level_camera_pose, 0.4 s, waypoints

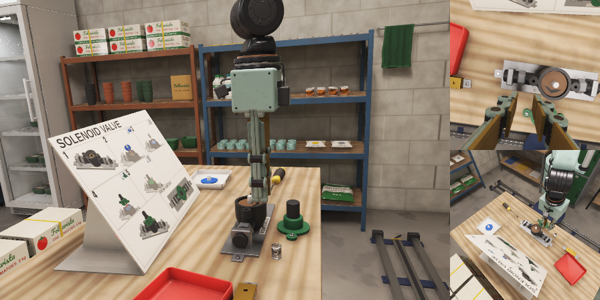R 61 239 649, 0 100 -1, 27 1 96, 30. Camera 362, -1 23 97, 100 6 0
R515560412500600499527501596030

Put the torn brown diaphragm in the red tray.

R510560429500600500527500596030
